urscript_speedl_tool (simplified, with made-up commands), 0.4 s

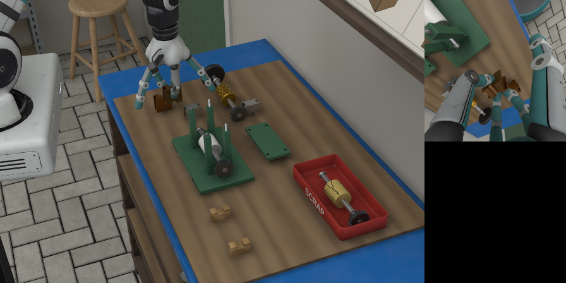R -150 867 1439, 0 100 0, -35 0 94, 17, tips 0 -16 145, 92 -30 144, 7 15 145, -7 15 145, -92 -30 144. Base. Camera 986, -3 58 81, 100 6 0

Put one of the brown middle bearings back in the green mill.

speedl(in_tool([-0.026, -0.200, -0.127, -0.01, 0.00, 0.02]), a=5)
rq_move(217)
set_thumb([0.000, 0.000, 0.000])
set_index([-0.005, 0.002, 0.001])
set_middle([0.006, -0.003, 0.003])
set_ring([-0.005, 0.000, 0.000])
set_little([0.005, 0.003, 0.000])
set_base([0.000, 0.000, 0.000])
